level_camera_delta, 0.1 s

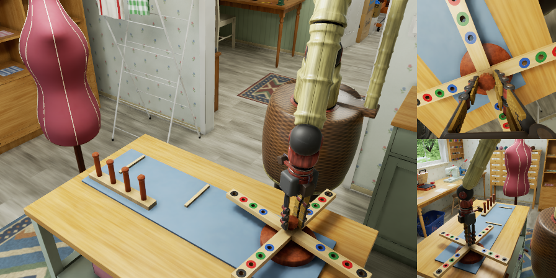R 242 770 771, 0 100 -1, 90 1 44, 34. Camera 875, 0 54 84, 100 0 0

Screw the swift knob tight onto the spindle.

R500500500500522500486
